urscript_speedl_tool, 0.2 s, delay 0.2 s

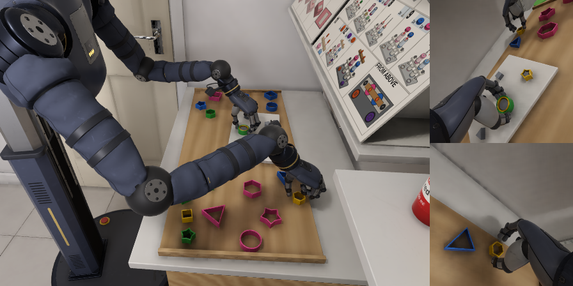R 241 621 564, 0 100 0, 100 0 -6, 43, tips 15 18 125, 24 76 125, 7 76 125, -10 40 66, -22 40 59. L 107 616 875, 3 100 1, -86 2 50, 35, tips 15 -20 124, 24 -70 125, 6 -70 125, -10 -43 56, -22 -42 51. Base. Camera 660, 0 62 79, 100 0 0

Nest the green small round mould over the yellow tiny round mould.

speedl(in_tool([0.000, 0.001, 0.003, 0.00, 0.00, 0.00]), a=5) # right
rq_move(140) # right
set_thumb([0.000, 0.000, 0.000]) # right
set_index([0.000, 0.000, 0.000]) # right
set_middle([0.000, 0.000, 0.000]) # right
set_ring([0.000, 0.000, 0.000]) # right
set_little([0.000, 0.000, 0.000]) # right
speedl(in_tool([0.000, 0.000, 0.000, 0.00, 0.00, 0.00]), a=5) # left
rq_move(203) # left
set_thumb([0.000, 0.000, 0.000]) # left
set_index([0.000, 0.000, 0.000]) # left
set_middle([0.000, 0.000, 0.000]) # left
set_ring([0.000, 0.000, 0.000]) # left
set_little([0.000, 0.000, 0.000]) # left
set_base([0.000, 0.000, 0.00])
